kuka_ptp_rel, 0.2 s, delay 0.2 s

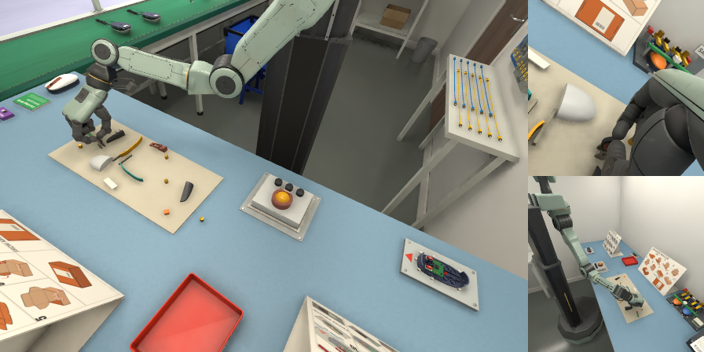R joints 92 31 69 36 -77 -59, 194 -644 36, 8 -3 -100, 83 -55 8, 0, tips 22 45 128, 25 67 130, 8 53 81, -14 48 73. Torso joints 650. Base. Camera 766 -152 621, -64 6 -76, -4 99 11

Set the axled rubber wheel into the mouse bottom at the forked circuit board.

PTP_REL {A1 0.02, A2 0.05, A3 0.05, A4 0.00, A5 -0.08, A6 0.04}
SET_middle({middle_x 0.0, middle_y 1.1, middle_z -1.2})
SET_ring({ring_x 0.0, ring_y 0.8, ring_z -1.5})
